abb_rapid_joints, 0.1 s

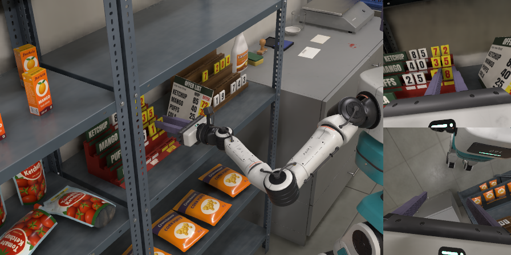R joints 161 29 -118 85 -32 109 -129, 334 -166 346, 0 0 -100, 0 100 0, 128. L joints 131 122 -134 110 -13 -30 -97, 458 689 89, 83 55 -8, 55 -84 1, 31. Torso joints 332. Base. Camera -1036 1142 1040, 79 -30 -53, -37 -93 -3
T_ROB_R: MoveAbsJ [161.2,28.7,-117.8,85.0,-31.6,108.8,-129.4], vmax, fine, tool0;
T_ROB_R: g_MoveTo 128.0;
T_ROB_L: MoveAbsJ [130.8,121.8,-134.4,110.3,-12.8,-30.3,-97.2], vmax, fine, tool0;
T_ROB_L: g_MoveTo 30.8;
Set_torso [332.0];
Set_base [0.0,0.0,0.0];

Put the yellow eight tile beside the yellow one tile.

T_ROB_L: MoveAbsJ [131.1,121.9,-134.9,110.3,-13.2,-30.3,-96.9], vmax, fine, tool0;
T_ROB_L: g_MoveTo 19.9;
Set_base [0.2,0.0,0.0];
